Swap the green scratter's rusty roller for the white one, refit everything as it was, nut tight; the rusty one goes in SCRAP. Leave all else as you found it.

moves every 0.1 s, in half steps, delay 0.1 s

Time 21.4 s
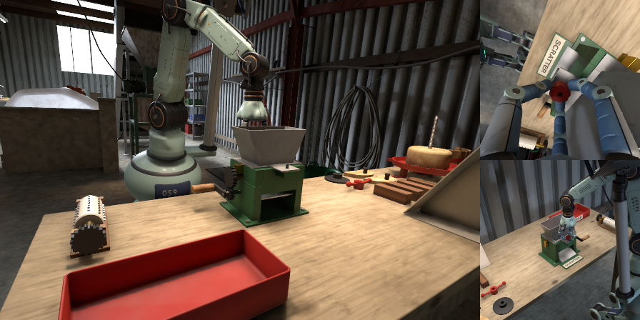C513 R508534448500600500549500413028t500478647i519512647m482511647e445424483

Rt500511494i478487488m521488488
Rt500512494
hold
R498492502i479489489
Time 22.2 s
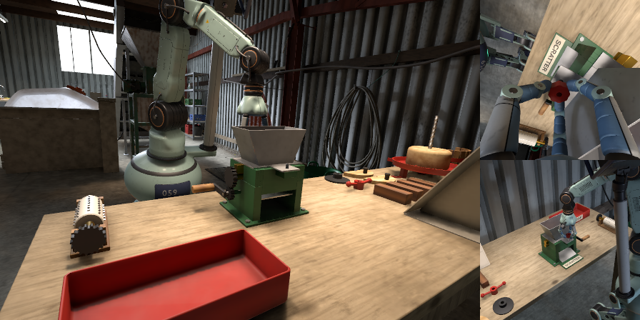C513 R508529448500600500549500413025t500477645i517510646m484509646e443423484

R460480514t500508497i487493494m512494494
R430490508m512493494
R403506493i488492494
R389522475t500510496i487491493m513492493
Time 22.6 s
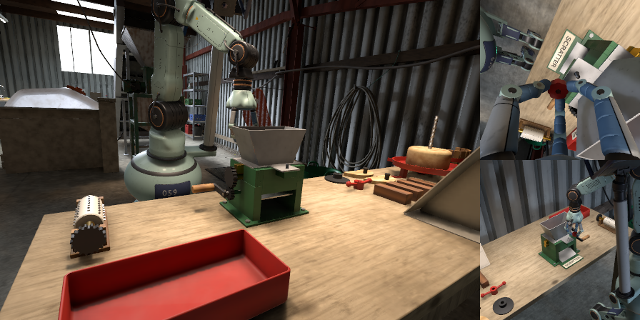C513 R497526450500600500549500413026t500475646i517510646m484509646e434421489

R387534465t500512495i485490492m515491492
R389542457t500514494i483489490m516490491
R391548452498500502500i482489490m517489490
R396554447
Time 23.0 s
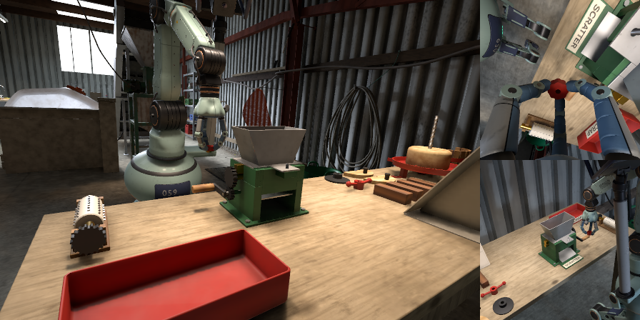C513 R472534442501600501549500413025t500475646i517510646m484509646e429420496

R401558444i483488490
R405564441
R410570438
R420574436
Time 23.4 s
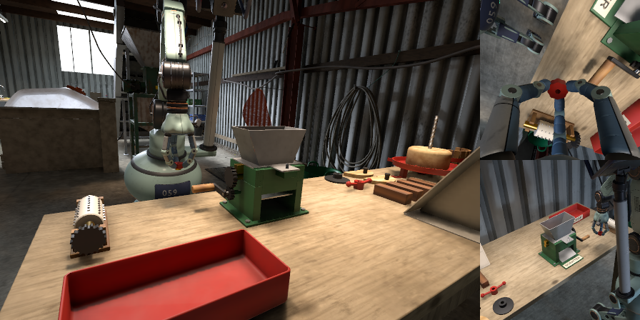C513 R452547430501600501549500413025t500475646i516509646m484508646e435421490

R436576435
R456572442
R476564452498500502500
R491556465
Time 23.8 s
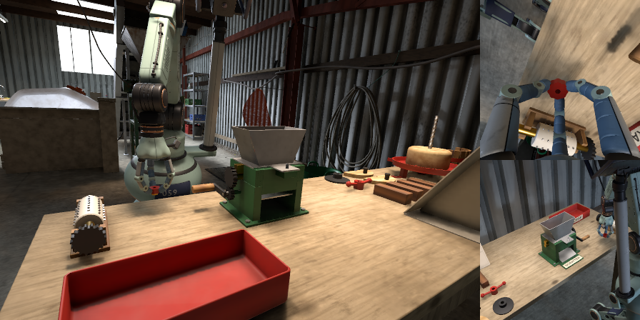C513 R440562418501600501549500413025t500475646i516509646m484508646e438427469

R500548478i484488490m516489490
R502538489
R503530495t500512495i487489492m513490493
R502518500t500510496i490491494m510492495
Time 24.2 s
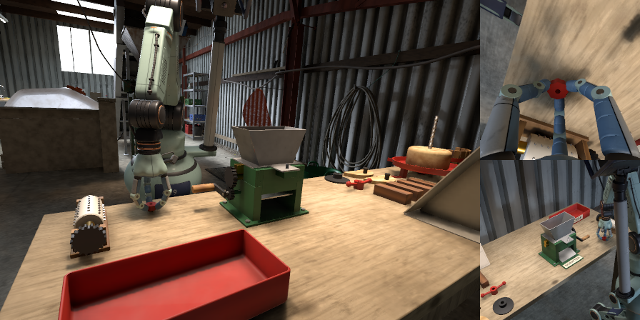C513 R440572413500600501549500413025t500475646i517509646m484508645e439433457

hold
Rt500514494i488490493m513491493
Rt500515494i486489492m515490492
Rt500516493i485489491m515489491
R500500500t500515494i485488491
hold
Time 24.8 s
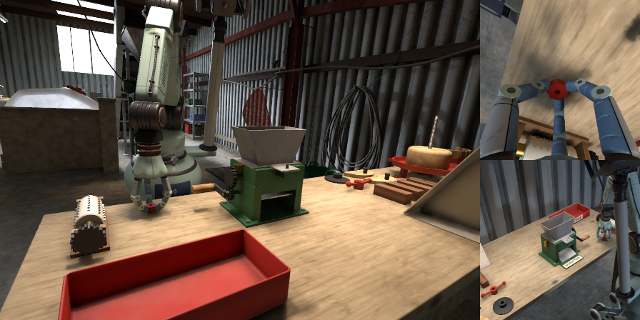C513 R440572413500600500549500413025t500475645i517508645m484507645e439434456

hold
hold
R500500500
hold
hold
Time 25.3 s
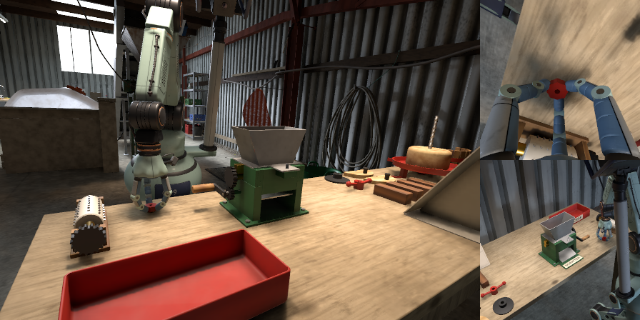C513 R440572413500600500549500413025t500474645i517508645m484507645e439434456

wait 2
R500506500500502500500t500508497i493494496m507494496
R502510502500504500500t500501500i499500500m501500500
R502510502500504500500t500498500i502501500m498501500
R500510502500504500500t500496500i504502500m497502500
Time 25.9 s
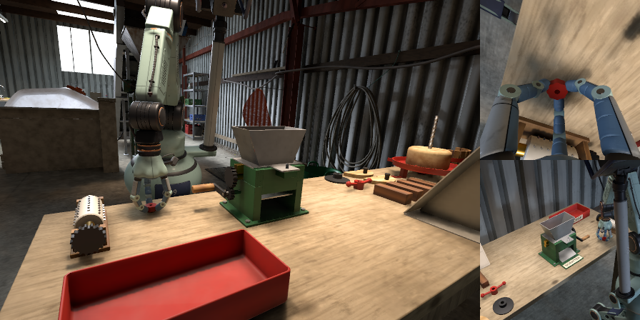C513 R440572413500600500547500412026t500474645i517508645m483508645e439434456

R500506500500504500500t500489500i513508500m487508500
R500498500500504500500t500476500i524515500m475516500
R500482500t500468501i530519501m469519501
R500464500t500463501i533520501m467520501
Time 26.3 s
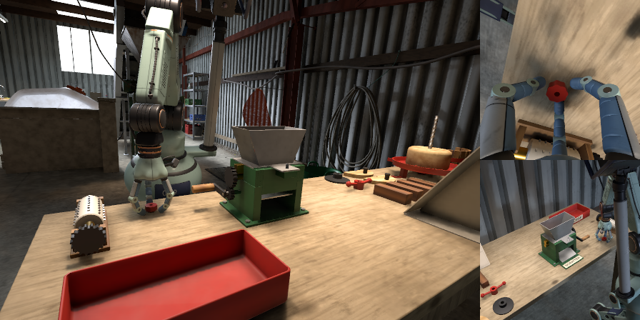C513 R440573414500600500545500411053t500461646i529515646m472515646e439435455

R496442499500498500500t500468500i532519500m468519500
R491424498500496500500i522513499
R489404498500496500500t500491499i512507499
R489388498500496500500
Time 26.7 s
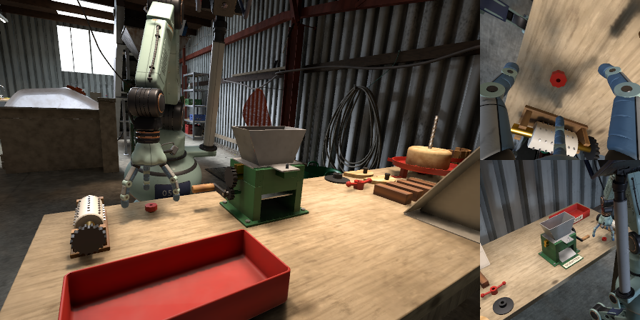C513 R439561413500600500546500411141t500420647i567538647m432539647e438429465

R498380498500496500500m499501500
R508380500502496502500
R523380502
R537386503
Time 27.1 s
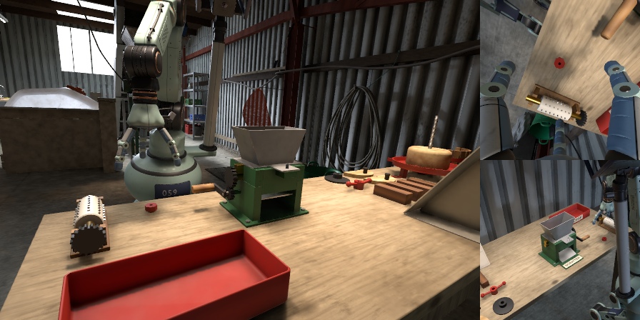C513 R439536413500600500549500413142t500418646i571541647m429541647e436422483

R556392505
R571400508
R587416509
R600430511500500498500
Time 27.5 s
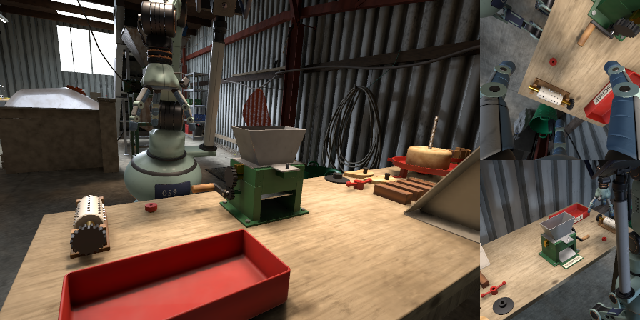C513 R449512414499600500549500413142t500418646i571541647m429541647e434420494

R611446513
R619462515502500498500
R623476514
R627486513
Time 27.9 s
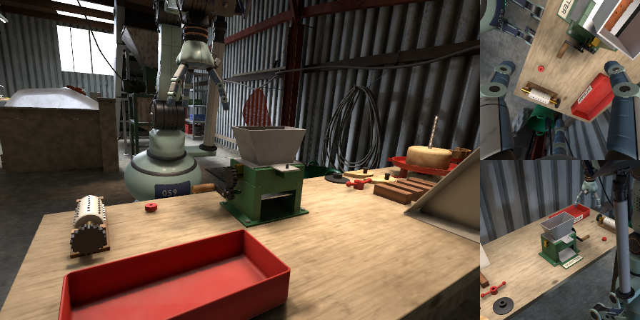C513 R472500417499600499549500413142t500418646i571541647m429541647e433421492

R627500515
R624510516
R619520515
R613528514
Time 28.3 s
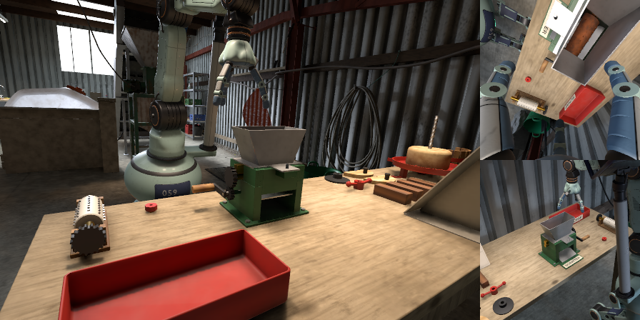C513 R498498420499600500549500413142t500418646i571541647m429541647e441423483

R594534512
R571536510
R546536505
R527536503
